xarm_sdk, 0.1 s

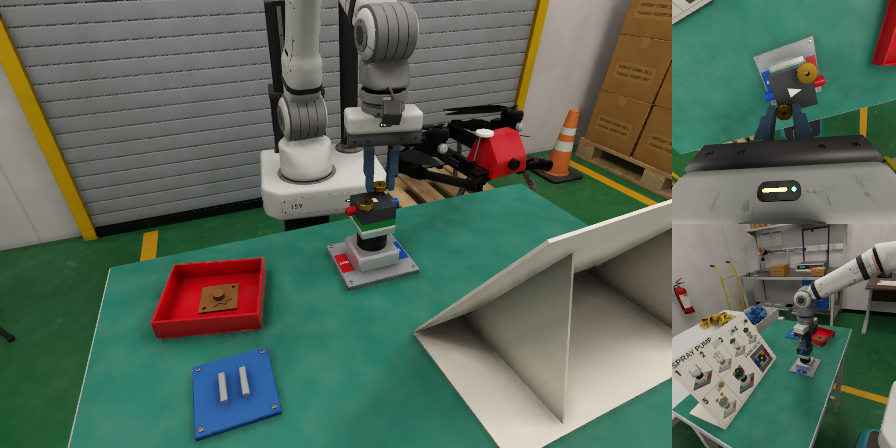R 511 85 143, 0 0 -100, -6 -100 0, 23. Camera 1066 -76 445, -82 13 -55, 17 99 -3
arm.set_servo_cartesian([511.2, 84.7, 143.3, 180.0, -0.1, -3.6])
arm.set_gripper_position(181)

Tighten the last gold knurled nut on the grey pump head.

arm.set_servo_cartesian([511.3, 84.7, 143.1, 180.0, -0.1, -1.8])
arm.set_gripper_position(142)
